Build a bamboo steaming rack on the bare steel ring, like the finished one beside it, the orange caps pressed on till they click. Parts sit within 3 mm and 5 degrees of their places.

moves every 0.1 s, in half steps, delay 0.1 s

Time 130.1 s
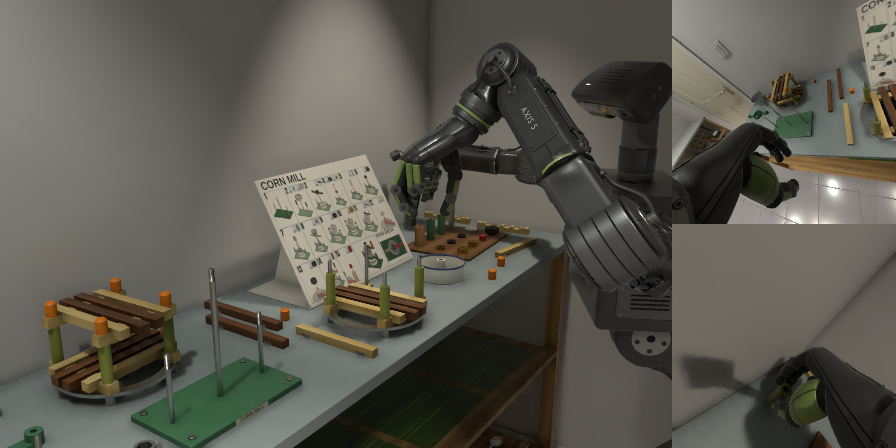C515 R563621747480598503513500599014t516532624i523563625m507560625r491541565l479539558e635577680 L538557492500600500600500492032t515477625i524429625m506429625r490460566l478461559e582555432

Ri500497499m499494498r499500497l501500497
Rr499500497
Rm500493497l500500498
R500494498r500500497l500500498
R499480496
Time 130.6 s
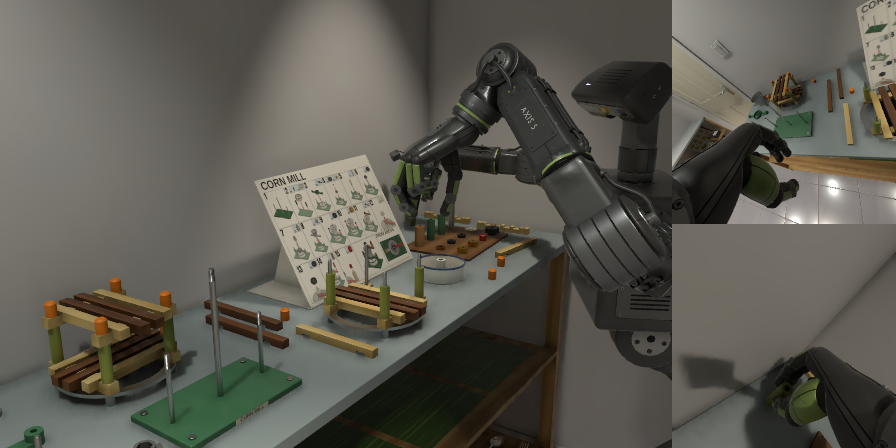C515 R563621747480598503513500599012t516533624i524560624m506560625r490540561l479539555e635577680 L538557492500600500600500492032t515477625i524429625m506429625r490460566l478461559e582555432

R501462490500498500500t499507498r500501497l500501498
R502450467500492500500
R504444439500486500500
R503444407500480500500r500501498l500501499
R500448383498476500500
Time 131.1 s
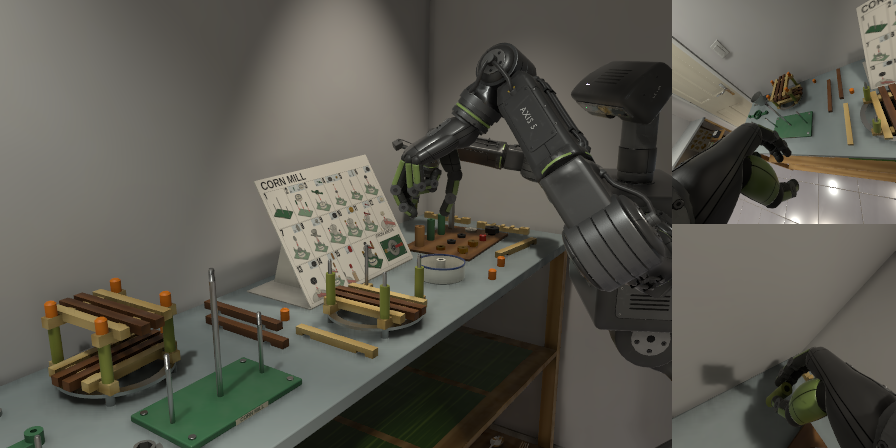C515 R563610738480598501506500600012t516533624i524560624m506560625r490541558l478540552e640576680 L538557492500600500600500492032t515477625i524429625m506429625r490460566l478461559e582555432

R496452369498472498500
R492458366500470498500r500502499l500501499
R488462364500466498500
R486466365497466496500
R482468365497464496500
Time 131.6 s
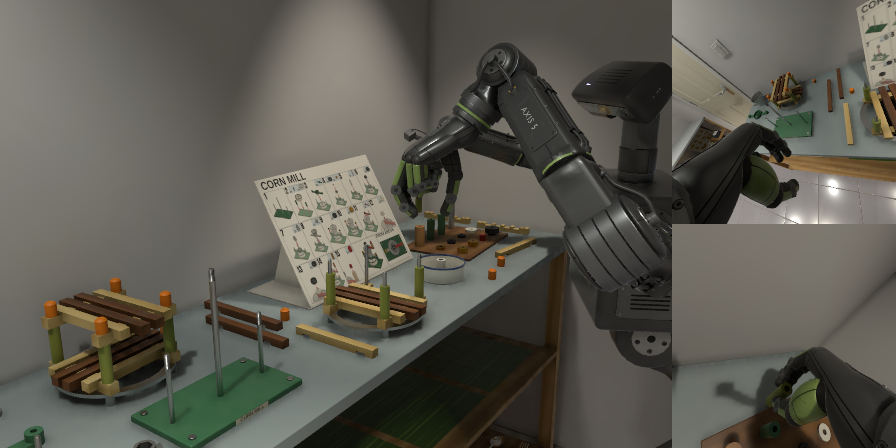C515 R562599704482598497479499598012t516533624i524560624m506560625r490543556l478542551e649577681 L538557492500600500600500492032t515477625i524429625m506429625r490460566l478461559e582555432

R476470364498462498500e480482501 Le500502500
R472470365498460498500
R470470367500460498500
R466476367499462496500
R462476368500462498500
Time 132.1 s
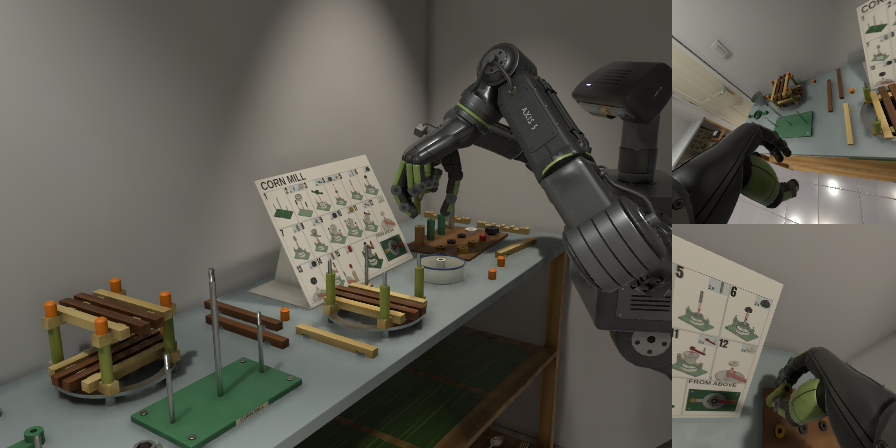C515 R556591668486599492447499585012t516533624i524560624m506560625r490543556l478542551e643573680 L538557492500600500600500492032t515477625i524429625m506429625r490460566l478461559e582555432

R458476368500462498500e432460487
R456476371500462498500e425458480
R451478373500462500500e417458471
R447482376500464500500e415462465
R443482377500466500500e409464456
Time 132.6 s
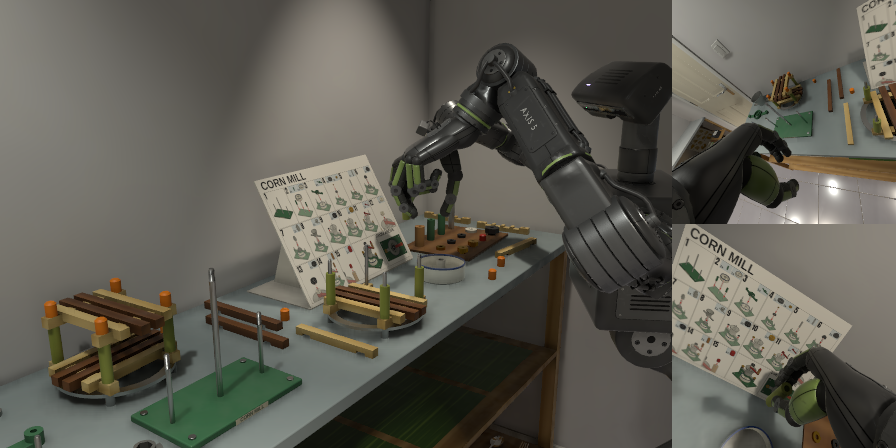C515 R544586633491599489421500562012t516533624i524560624m506560625r490543556l478542551e623563676 L538557492500600500600500492032t515477625i524429625m506429625r490460566l478461559e582555432

R439484377500468500500t498506498e408466446
R436486382500470500500e411470439
R434488386500472500500e414476433
R438494399500478500500e425486436
R447502418500482502500e440492442
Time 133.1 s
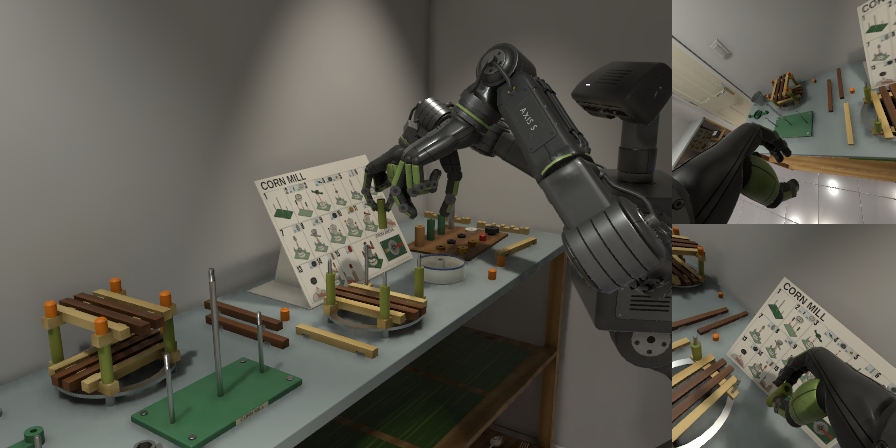C515 R527583601496599488407501538012t515533624i524560624m506560625r490543556l478542551e599554661 L538557491500600500600500492032t515477625i524429625m506429625r490460566l478461559e582555432

R462508445500488502500
R480512468500494502500
R492506487
hold
R502498502498500500500
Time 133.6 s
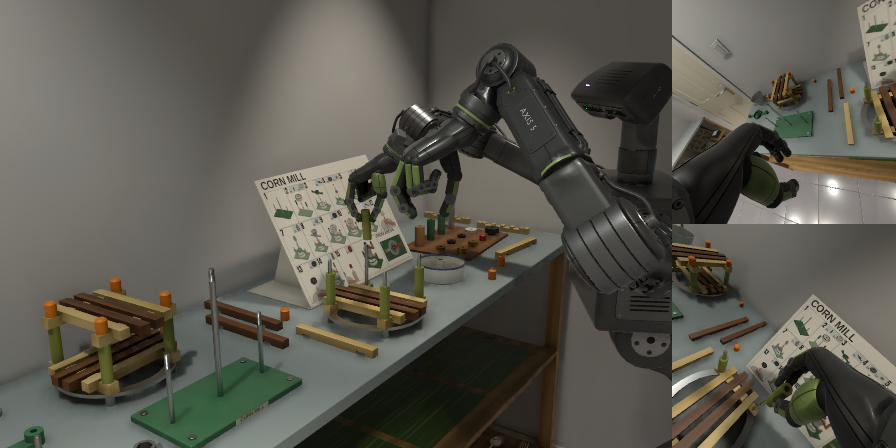C515 R520585590496599488405500531012t515533624i523560624m506560625r490543556l478542551e589553651 L538557491500600500600500492032t515477625i524429625m506429625r490460566l478461559e582555432

hold
hold
hold
hold
hold
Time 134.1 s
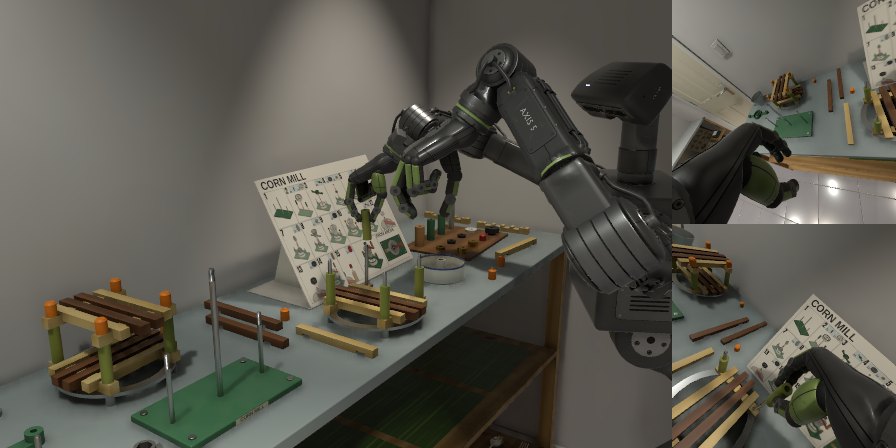C515 R520585590496599487405500531012t515533624i523560624m506560625r490543556l478542551e589553651 L538557491500600500600500492032t515477625i524429625m506429625r490460566l478461559e582555432

R505498505
R505500505
hold
R502498502
hold
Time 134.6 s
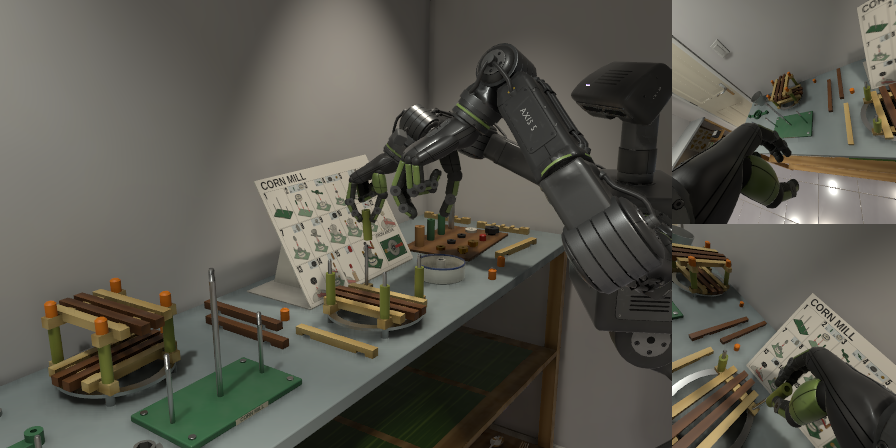C515 R520585590496599487405500531012t515533624i523560624m506560625r490543556l478542551e589554651 L538557491500600500600500492032t515477625i524429625m506429625r490460566l478461559e582555432

hold
R504502499501500506500
R503506495500500512500
R503508495499498510500
R502508500
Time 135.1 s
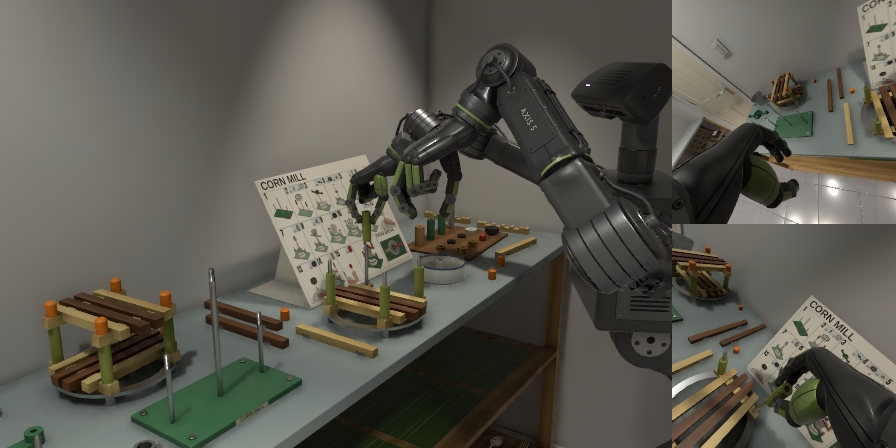C515 R520586590491599487405495531012t515533624i523560624m506560625r490543556l478542551e590554652 L538557491500600500600500492032t515477625i524429625m506429625r490460566l478461559e582555432

R501510504
R501510504
R503510504
R502510502
R502506500
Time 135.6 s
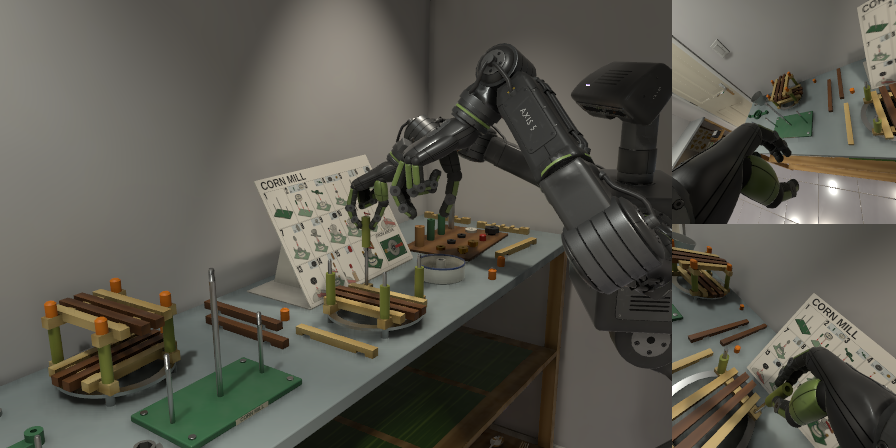C515 R520589590490599487405495530012t515533624i523560624m506560625r490543556l478542551e590556653 L538557491500600500600500492032t515477625i524429625m506429625r490460566l478461559e582555432

R504502499
hold
hold
R502498502
hold
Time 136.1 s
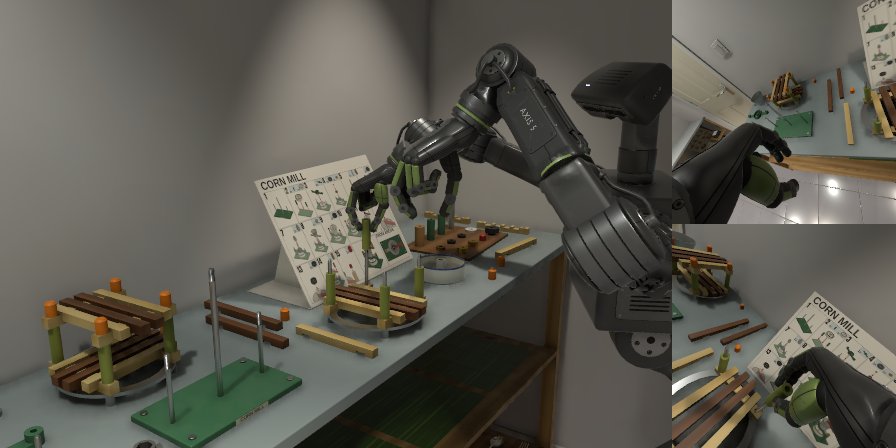C515 R520590590491599487405495530012t515533624i523560624m506560625r490543556l478542551e590557653 L538557491500600500600500492032t515477625i524429625m506429625r490460566l478461559e582555432

hold
R502514502
R502532502
R502550502
R502560502e497524506
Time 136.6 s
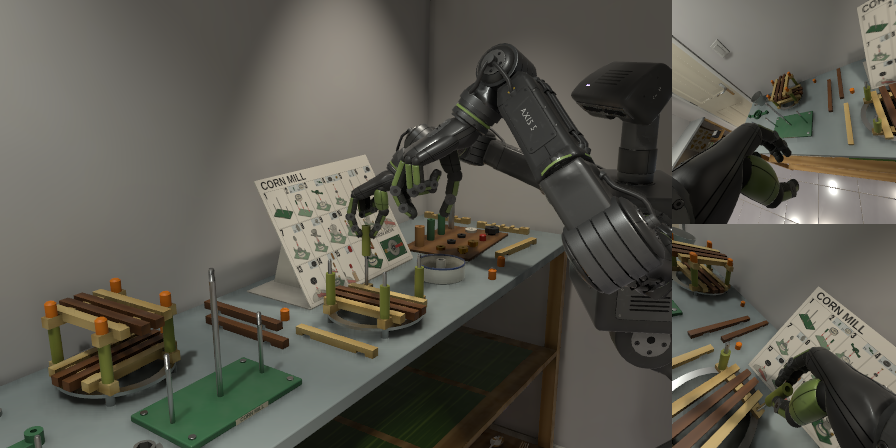C515 R520595590491599487405495530012t515533624i523560624m506560625r490543556l478542551e589558654 L538557491500600500600500492032t515477625i524429625m506429625r490460566l478461559e582555432

R504564501e497524505
R504556501e497524505
R502542502e499518504
R502526502e498514502
R504512501
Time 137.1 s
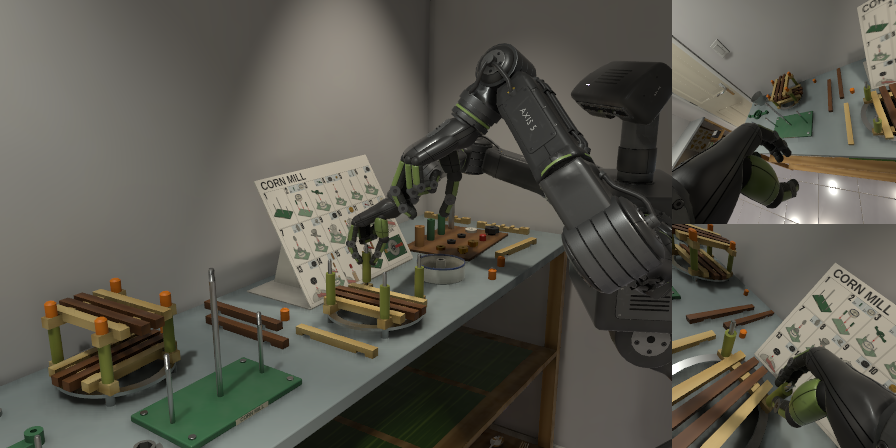C515 R520609590491599487405495530012t515533624i523560624m506560625r490543556l478542551e589565655 L538558491500600500600500492032t515477625i524429625m506429625r490460566l478461559e582555432

R502502502
hold
hold
R502500502t500505499m500494498
Rt500502500m500498499
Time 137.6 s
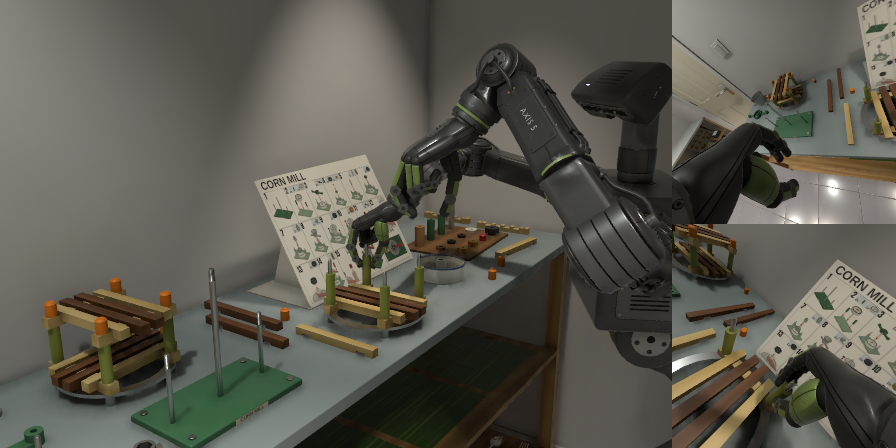C515 R520611590490599487405495530012t515533624i523560624m506560625r490543556l478542551e588566655 L538557491500600500600500492032t515477625i524429625m506429625r490460566l478461559e582555432

Rt500499500i500501500m500501500
Rt500497500i500504500m500503500
R502492502t500495500i500506500m500505500
R502484502t499492500i500507501m500510500r500498504l501498504
R502464502i500506501m500508500l500499503
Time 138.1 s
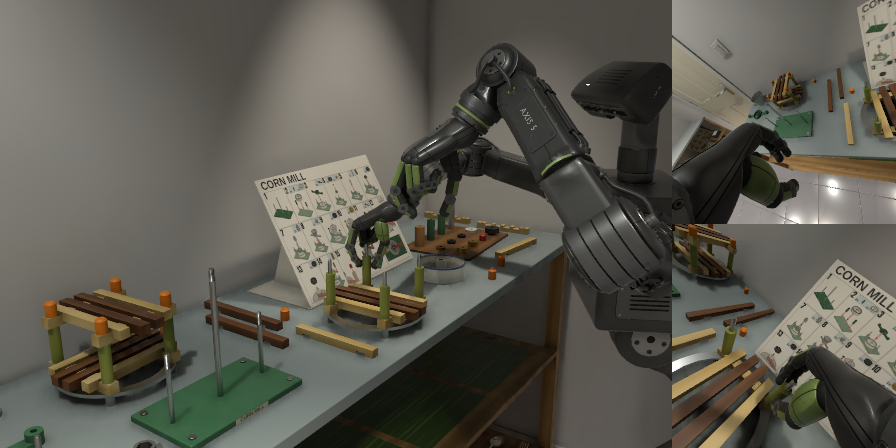C515 R520610590491599487405495530021t516529624i524564624m506564625r490543556l478542551e589566655 L538557491500600500600500492032t515477625i524429625m506429625r490460566l478461559e582555432

R502448502i500504501r500498507l501498506
R505448507500504500500m500501500r500499504l500499503
R511458519500508500500i500502500r500500504l500500503
R522462545500512500500i500501500r500500502l500500502e532480524
R536466572500518500500r500500502
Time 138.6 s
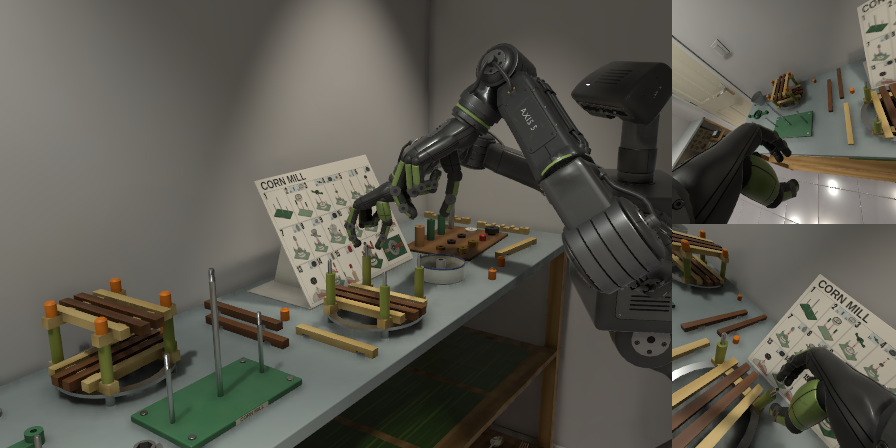C515 R521599593490599488406495534032t515523624i524570625m506571625r490541563l478540557e590561655 L538557491500600500600500492032t515477625i524429625m506429625r490460566l478461559e582555432

R548470598502526498500r500500502
R556474614502532498500l501500501
R559480621502538498500r500499501e575504550
R559486621503540495500e577504546
R559488621503542495500l500499501e574508538
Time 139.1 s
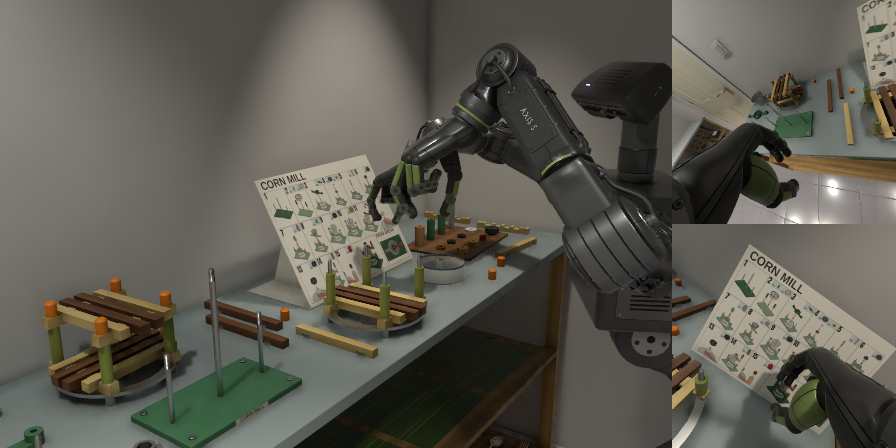C515 R534593621488599492419495558032t515523624i524570625m506571625r490540566l479540559e607560668 L538557492500600500600500492032t515477625i524429625m506429625r490460566l478461559e582555432

R559490621501544496500e571512533
R559494623501546496500
R559494623503548495500
R559496621503550495500
R557496621501550494500
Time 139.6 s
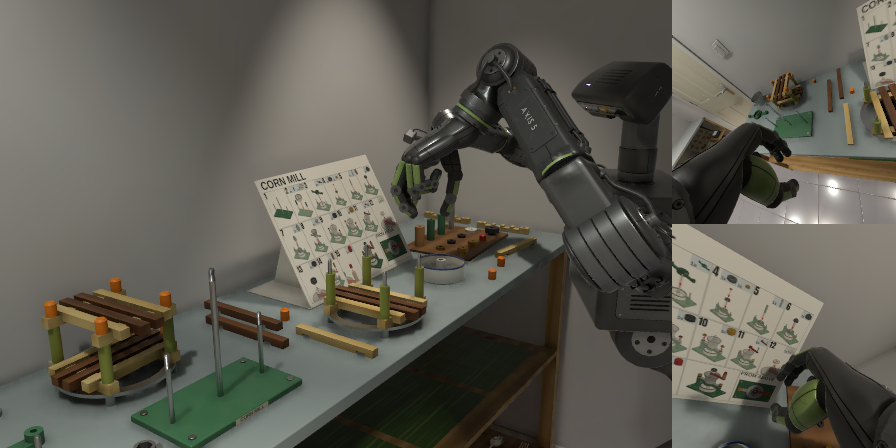C515 R550591654489599498450497586032t515523624i524570625m506571625r490540566l479539560e626564677 L538557492500600500600500492032t515477625i524429625m506429625r490460566l478461559e582555432

R557498621501550494500
R557500623501550496500
R557502623501550496500
R557504621501550494500e533508504
R557506621501548494500
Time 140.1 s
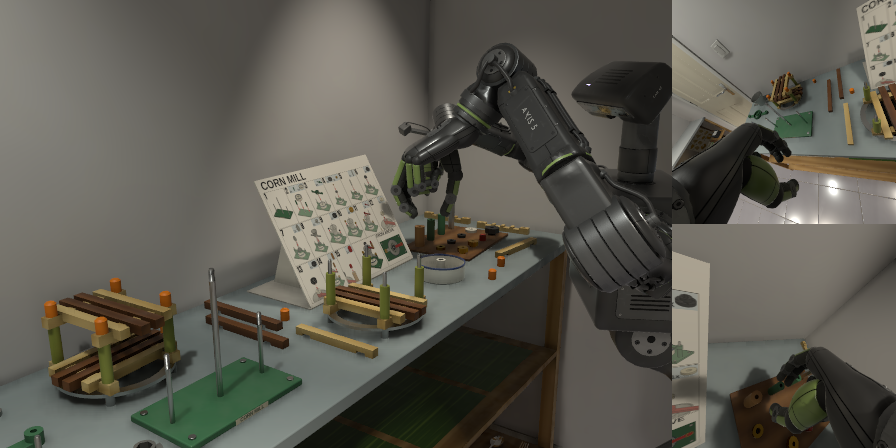C515 R565591687494600501493499600032t515523624i524570625m506571625r490540566l479539560e638570680 L538557492500600500600500492032t515477625i524429625m506429625r490460566l478461559e582555432

R557504621499546496500
R557508621499546496500
R557510621501544496500
R555512622502542498500
R555514622500540498500
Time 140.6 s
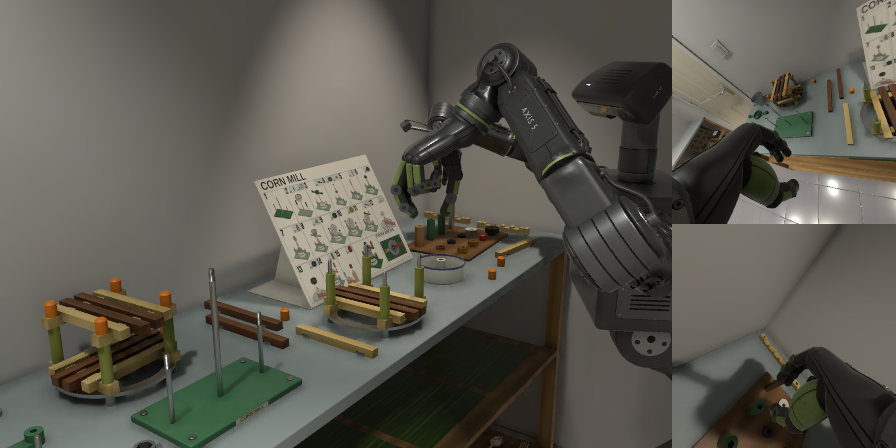C515 R580594720498600501535500594032t515523624i524570625m506571625r490540566l479539560e643572680 L538557492500600500600500492032t515477625i524429625m506429625r490460566l478461559e582555432

R554518618500536498500
R552520612502532498500e467486496
R543522595502526498500e465484493
R532522574502518498500
R518530544504510499500
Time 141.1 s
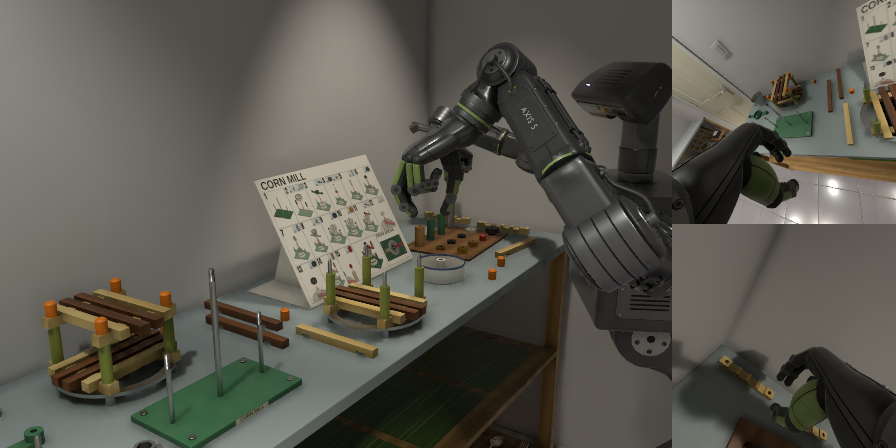C515 R594600748500600499561501579032t515523624i524570625m506571625r490540566l479539560e636570680 L538557492500600500600500492032t515477625i524429625m506429625r490460566l478461559e582555432

R507540521504504499500
R501558508
R500570500
R500562498
R500544498
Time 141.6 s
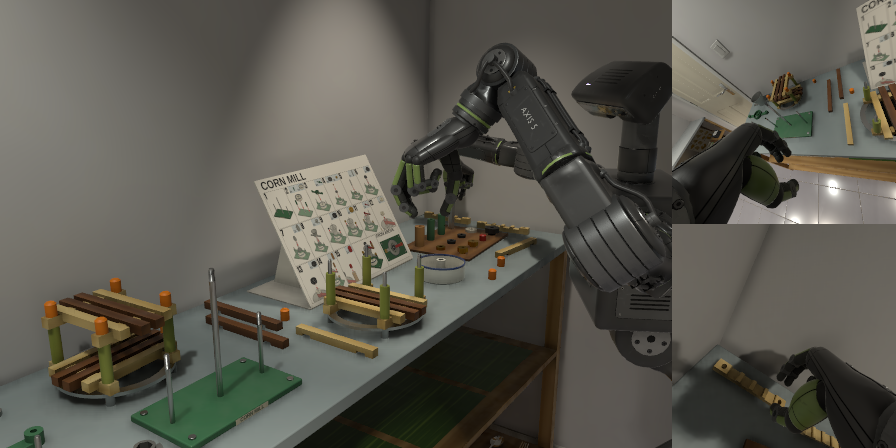C515 R596615753500600500564500577032t515523624i524570625m506571625r490540566l479539560e635574680 L538557492500600500600500492032t515477625i524429625m506429625r490460566l478461559e582555432

R500520498
R500504498
hold
hold
hold
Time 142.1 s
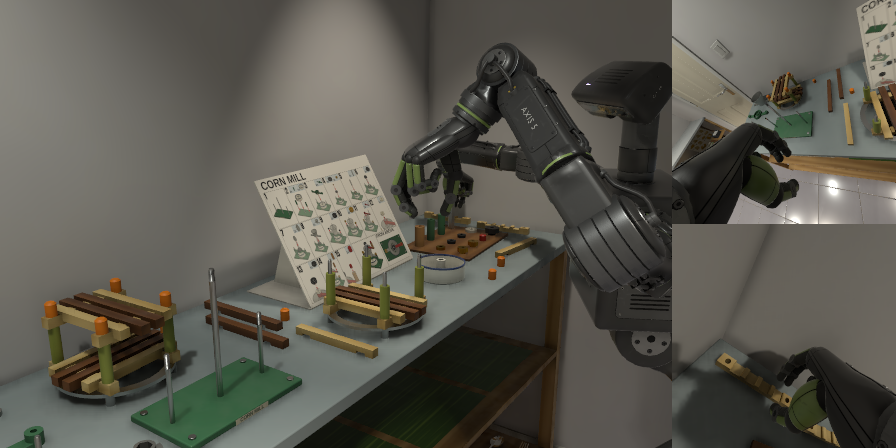C515 R596620753500600500563500577032t515523624i524570625m506571625r490540566l479539560e636576680 L538557492500600500600500492032t515477625i524429625m506429625r490460566l478461559e582555432

hold
hold
R499494494
hold
R499496496
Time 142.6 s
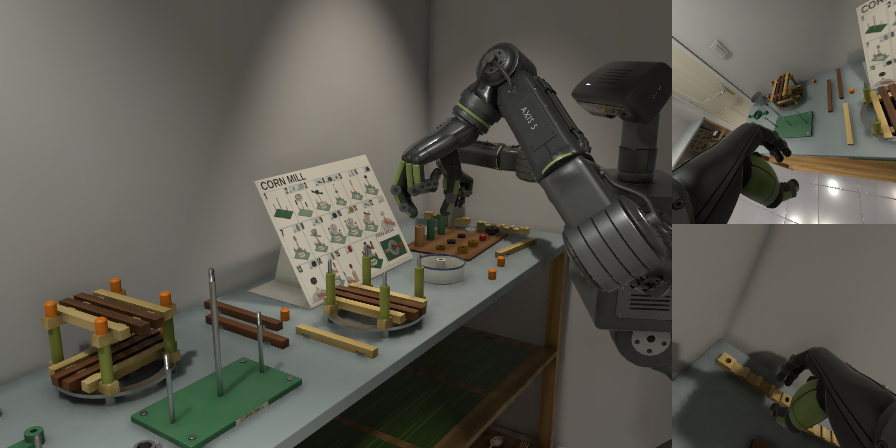C515 R595619753500600500563500577032t515523624i524570625m506571625r490540566l479539560e636576680 L538557492500600500600500492032t515477625i524429625m506429625r490460566l478461559e582555432

hold
hold
R500506500509500493500t500501500i500499500m500499500
R499516504516500486500t501503500m500498500
R499524506518500485500t500499500i500501500m499500500
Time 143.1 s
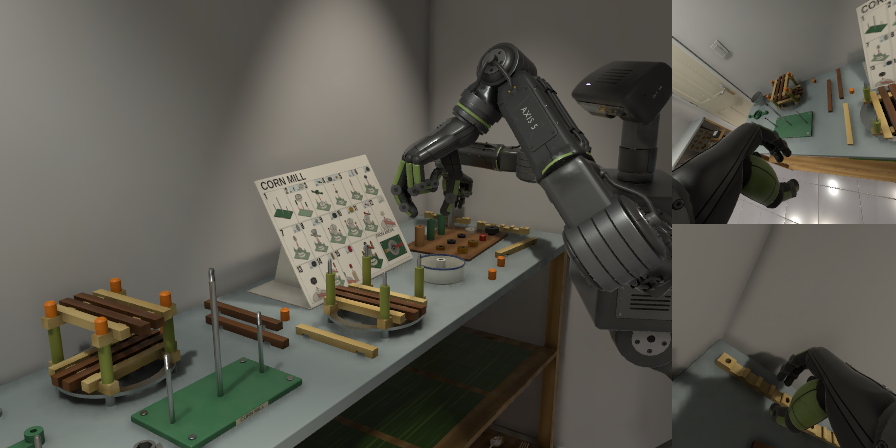C515 R596621753504600504563495577031t515524624i524570625m506570625r490540566l479539560e636576680 L538557492500600500600500492032t515477625i524429625m506429625r490460566l478461559e582555432

R499528506516500488500t500503500i500499500m500498500l500501499
R501528504511500492500t500499500i500501500m501500500l500501500
R500524500504500497500t500504500i500499500m500498499
R499514496495500505500t500499500m500501500
R499506496489500510500
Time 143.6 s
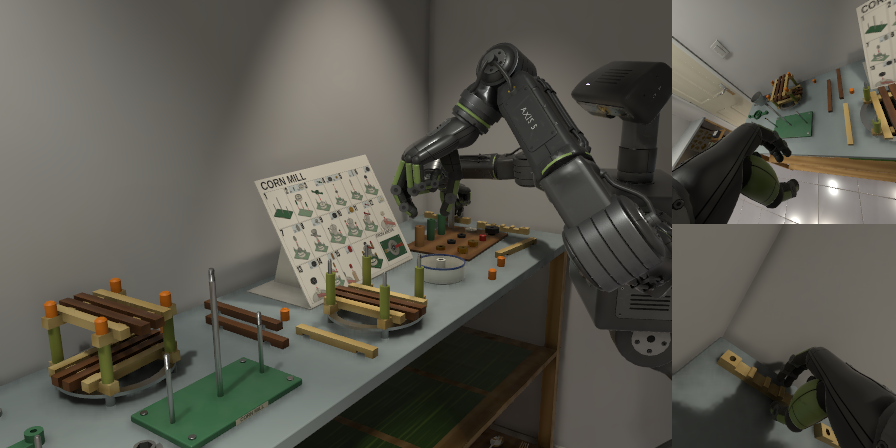C515 R596628755511599513563483576028t515526624i524569625m506568625r490540566l478540559e634579680 L538557492500600500600500492032t515477625i524429625m506429625r490460566l478461559e582555432

R499502496485500512500
R499502496485500512500
R497502496487500510500
R499500496491500507500
hold
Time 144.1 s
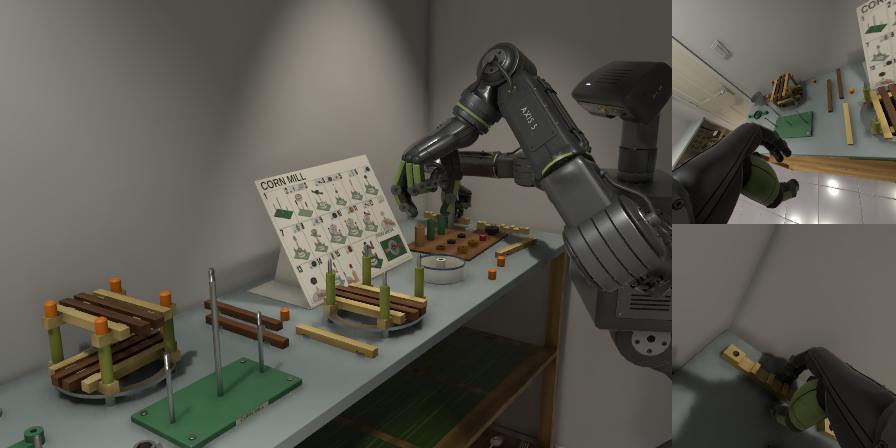C515 R595630754501600501564499577030t515524624i524569625m506570625r490540566l478540560e634579680 L538557492500600500600500492032t515477625i524429625m506429625r490460566l478461559e582555432

hold
hold
hold
R500498498t500504500i500496500m500495500
hold
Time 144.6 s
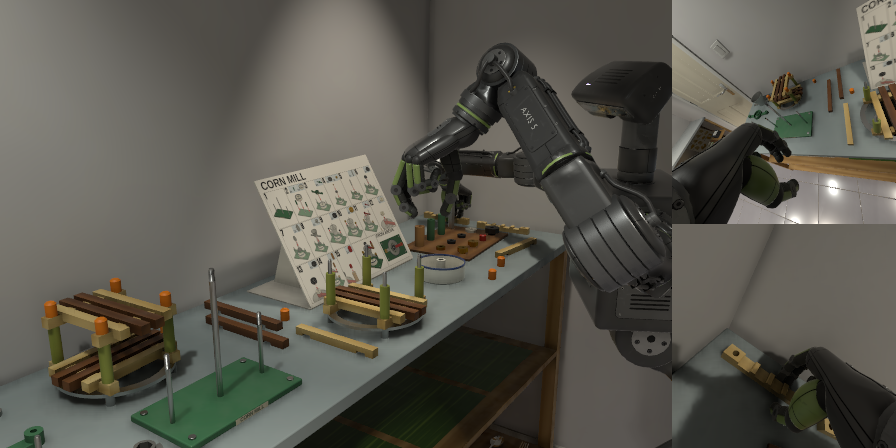C515 R595630754500600500564500577030t515524624i524569625m506569625r490540566l478540560e634579680 L538557492500600500600500492032t515477625i524429625m506429625r490460566l478461559e582555432

Rm500495500
Rt500503500i500496500m500495500
Rm500495500
Rt500503500i500496500m500495500
Rt500503500i500496500m500495500
